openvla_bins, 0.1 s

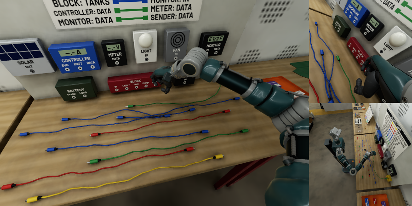R 23 -66 611, -11 62 78, -68 -62 40, 14, tips 17 26 107, 18 67 108, 6 44 74, -10 40 66, -22 39 59. Base. Head -12 45. Camera 517, 0 -71 -71

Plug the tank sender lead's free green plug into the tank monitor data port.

120 130 131 122 129 140 40 128 128 128 128 128 128 128 128 128 128 128 128 128 128 128 128 128 128 128 128
